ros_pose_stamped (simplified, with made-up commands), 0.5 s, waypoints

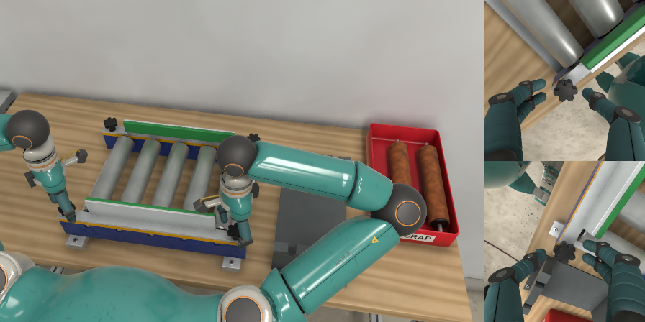R 304 -173 120, 1 2 -100, 85 52 2, 55, tips 0 -37 145, 12 36 146, -12 36 146. L 303 209 119, -1 0 -100, -71 -70 0, 55, tips 0 36 145, 12 -36 146, -12 -36 147. Base. Camera -211 -262 920, 66 10 -74, 15 -99 1
right_pose: {position: {x: 0.3039, y: -0.1733, z: 0.1199}, orientation: {x: 0.490, y: 0.872, z: 0.009, w: 0.001}}
right_gripper: {position: 0.0555}
right_thumb: {thumb_x: 0.0000, thumb_y: -0.0367, thumb_z: 0.1453}
right_index: {index_x: 0.0115, index_y: 0.0360, index_z: 0.1464}
right_middle: {middle_x: -0.0115, middle_y: 0.0357, middle_z: 0.1465}
left_pose: {position: {x: 0.3035, y: 0.2091, z: 0.1195}, orientation: {x: 0.922, y: -0.387, z: -0.005, w: 0.001}}
left_gripper: {position: 0.0551}
left_thumb: {thumb_x: 0.0000, thumb_y: 0.0364, thumb_z: 0.1450}
left_index: {index_x: 0.0115, index_y: -0.0358, index_z: 0.1464}
left_middle: {middle_x: -0.0115, middle_y: -0.0358, middle_z: 0.1466}
base: {forward: 0.0000, left: 0.0000, turn_left: 0.000}

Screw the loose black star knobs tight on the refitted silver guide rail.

right_pose: {position: {x: 0.3044, y: -0.1736, z: 0.1194}, orientation: {x: 0.486, y: 0.874, z: 0.006, w: 0.003}}
right_gripper: {position: 0.0562}
right_index: {index_x: 0.0115, index_y: 0.0362, index_z: 0.1465}
right_middle: {middle_x: -0.0115, middle_y: 0.0353, middle_z: 0.1464}
left_pose: {position: {x: 0.3030, y: 0.2051, z: 0.1193}, orientation: {x: 0.950, y: -0.311, z: -0.003, w: 0.000}}
left_gripper: {position: 0.0556}
left_thumb: {thumb_x: 0.0000, thumb_y: 0.0364, thumb_z: 0.1452}
left_index: {index_x: 0.0115, index_y: -0.0361, index_z: 0.1464}
left_middle: {middle_x: -0.0115, middle_y: -0.0361, middle_z: 0.1466}
base: {forward: 0.0000, left: 0.0001, turn_left: 0.000}
